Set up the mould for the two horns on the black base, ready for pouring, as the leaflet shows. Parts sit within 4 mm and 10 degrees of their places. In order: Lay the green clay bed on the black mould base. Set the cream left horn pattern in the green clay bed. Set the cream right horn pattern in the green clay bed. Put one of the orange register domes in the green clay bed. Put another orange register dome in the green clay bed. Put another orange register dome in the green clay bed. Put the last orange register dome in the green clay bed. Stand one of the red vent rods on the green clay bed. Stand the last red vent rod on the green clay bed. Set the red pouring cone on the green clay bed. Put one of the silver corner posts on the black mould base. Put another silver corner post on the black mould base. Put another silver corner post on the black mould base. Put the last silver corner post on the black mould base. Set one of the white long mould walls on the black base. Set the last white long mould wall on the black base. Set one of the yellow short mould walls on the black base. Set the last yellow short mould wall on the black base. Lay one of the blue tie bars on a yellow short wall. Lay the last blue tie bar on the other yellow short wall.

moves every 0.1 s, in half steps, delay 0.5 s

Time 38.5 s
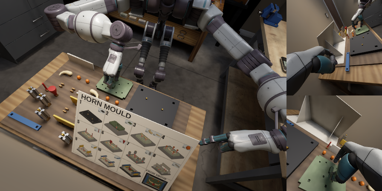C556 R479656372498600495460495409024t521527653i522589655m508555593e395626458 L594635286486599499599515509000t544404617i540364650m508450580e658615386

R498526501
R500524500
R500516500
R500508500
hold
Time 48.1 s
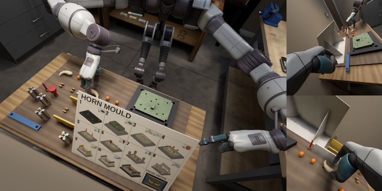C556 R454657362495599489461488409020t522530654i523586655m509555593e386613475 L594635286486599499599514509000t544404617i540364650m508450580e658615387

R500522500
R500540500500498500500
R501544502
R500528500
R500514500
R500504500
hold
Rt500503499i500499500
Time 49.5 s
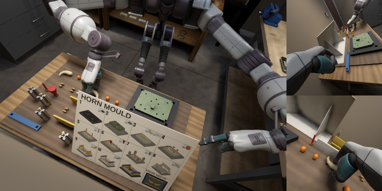C556 R454665363495599489462488408017t522532653i523585655m509555593e386616476 L594635286486599499599514509000t544404617i540364650m508450580e658615387

Rt500503500i500501500
Ri499501500
Rt499503500
Rt500503500
Rt500501500i501497500m500500499
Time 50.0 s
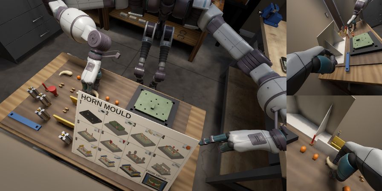C556 R454665362495599489462488408009t522537653i524580655m509555593e386616476 L594635286486599499599514509000t544404617i540364650m508450580e658615387

Rt500506498i501491498m500500497
Rt501512496i502486496m500499496
R500498500t501513496i502486496m500499496
R500488500t502514496i502486496m500500496
R504472499m500500496
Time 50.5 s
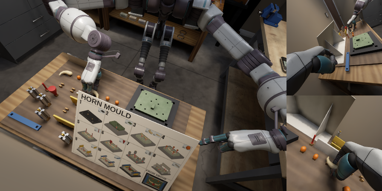C556 R454665363496599489462488408008t522540653i523581655m509555593e386616476 L594635286486599499599514509000t544404617i540364650m508450580e658615387

R520452496m500500496
R542440494m500500496
R574446488e525484430
R597458483m500500496e537486407
R611474479e551492393
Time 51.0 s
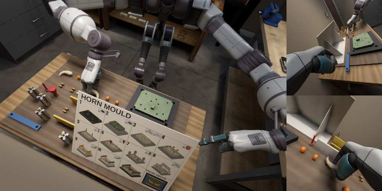C556 R454664362496599489462488408005t521540653i523578654m509554588e386616476 L594635286486599499599514509000t544404617i540364650m508450580e658615387

R615482478m500500496e555498393
R615490480e566500392
R616494482e573502394
R615496480i502488496m500502499e576500400
R615500480
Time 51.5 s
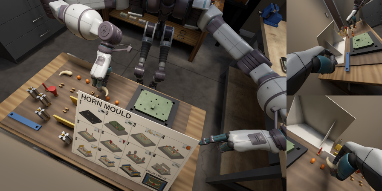C556 R470651360496599489462488408005t521540653i523578654m509554582e390612463 L594635286486599499599514510000t544404617i540364650m508450580e658615386

R615500480
R616500482
R618500481e591478420
R615500480e593460426
R607504482498500501500e590448437
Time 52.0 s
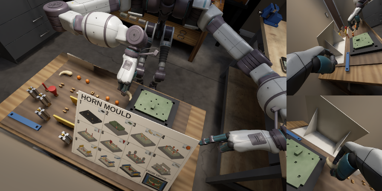C556 R500649354495599489462488408006t521540653i524578654m509555579e407612436 L594635286486599499599514509000t544404617i540364650m508450580e658615387

R593512484e581458448
R565518489e559476466
R538526495
R515516495t504515496
R504506499
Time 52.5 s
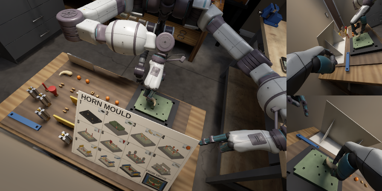C556 R532650348495599489462488408006t521540653i524577654m509556578e435606411 L594636286486599499599514509000t544404617i540364650m508450580e658615387

hold
hold
hold
hold
hold
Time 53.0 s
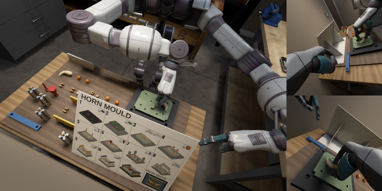C556 R542654346495599489462488408006t522541653i524578654m509556578e443604405 L594635286486599499599514509000t544404617i540364650m508450580e658615386

R500500500500502500500
R500502500502508499500e507492496
R500502500503512497500e511484495 Le502492501
R499504498e508480498
R499506498500504500500e504480499
R498512501e502490499
R500510500e500496500
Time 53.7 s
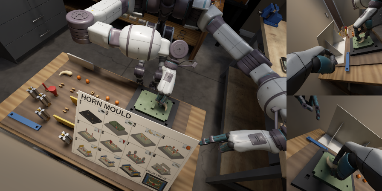C556 R542654346495599489462488408006t522541653i524578654m509556578e443604406 L594635286486599499599514509000t544404617i540364650m508450580e658615386

hold
R500502500
hold
hold
hold
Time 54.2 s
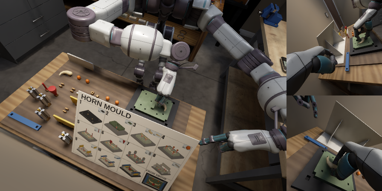C556 R542655346496599490456489411006t522541653i524578654m509556578e445600405 L594635286486599499599514509000t544404617i540364650m508450580e658615387

Rt501507498i501494499
Rt499500500i500499500
Rt500499500i500501500
Rt500499500
Rt501499500i500500499
Rt501499500i500501500
Rt500496500i499503500
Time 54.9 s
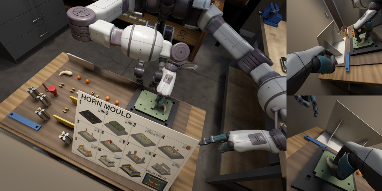C556 R541656346496599490456489411006t522541653i524579654m509556578e445600405 L594635286486599499599514509000t544404617i540364650m508450580e658614387

Rt500496500
Rt500496500i500501500
Rt500497500i500498500
R498492501
R496476501
